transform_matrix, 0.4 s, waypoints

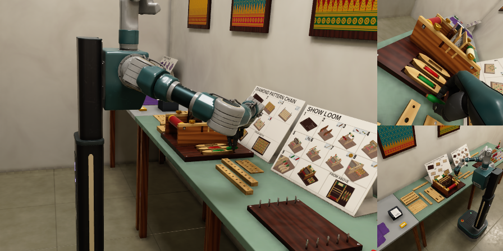R 482 -76 867, 0 6 -100, 1 100 6, 1, tips 15 36 124, 16 59 125, 7 44 65, -10 41 58, -22 41 53. Base. Camera -245 -1470 1348, 34 91 -25, 94 -34 5
matrix: -1.000 0.008 0.003 0.482 0.008 0.998 0.055 -0.076 -0.002 0.055 -0.998 0.867; gripper: 0.001; thumb: 0.015 0.036 0.124; index: 0.016 0.059 0.125; middle: 0.007 0.044 0.065; ring: -0.010 0.041 0.058; little: -0.022 0.041 0.053
base: 0.000 0.000 0.000

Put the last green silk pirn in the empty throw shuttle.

matrix: -1.000 0.000 0.004 0.452 0.001 0.995 0.104 0.021 -0.004 0.104 -0.995 0.880; gripper: 0.000; thumb: 0.015 0.043 0.122; index: 0.017 0.053 0.123; middle: 0.007 0.045 0.064; little: -0.021 0.041 0.052
